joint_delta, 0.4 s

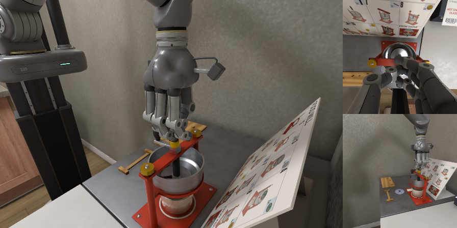R joints -30 49 -22 83 2 60 69, 676 165 226, 2 -3 -100, 15 -99 4, 0, tips 0 -6 175, 30 -6 173, 0 10 178, -30 -2 173. Torso joints 898. Base. Camera 943 -73 426, -69 60 -41, 67 74 -5

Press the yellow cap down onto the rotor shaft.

R504509503497503498498500t500522487i500500500m500484494r500501500 T499
